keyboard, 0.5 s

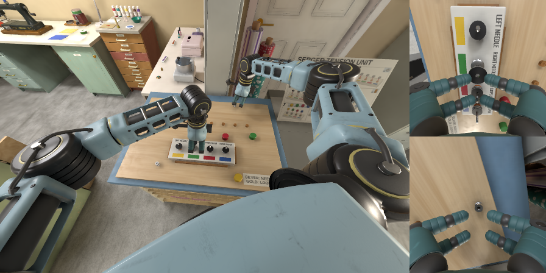R 187 524 564, -1 100 -1, 43 1 90, 25, tips 19 -20 109, 19 21 110, -19 20 109, -19 -20 109. L -25 473 282, 0 100 0, 9 0 100, 17, tips 19 16 109, 19 -17 110, -19 -11 107, -19 11 107. Base. Head -27 56. Camera 563, 0 83 56, 100 0 0

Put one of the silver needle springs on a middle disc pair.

R> f1 w1 L> d1 x15 thumb 0 1 0 middle 0 -1 0
